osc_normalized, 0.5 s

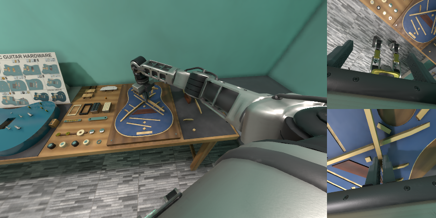R 583 -209 63, -1 -7 -100, 29 -95 6, 7. L 458 159 496, 0 0 -100, 0 -100 0, 110. Base. Head -31 46. Camera 109 -41 492, 59 -35 -72, -51 -86 0

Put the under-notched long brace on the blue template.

[0.010, 0.017, -0.022, 0.001, 0.002, 0.018, 1.00, 0.000, 0.000, 0.000, 0.000, 0.000, 0.000, -1.00, 0.000, 0.000, 0.000, 0.000, 0.000]
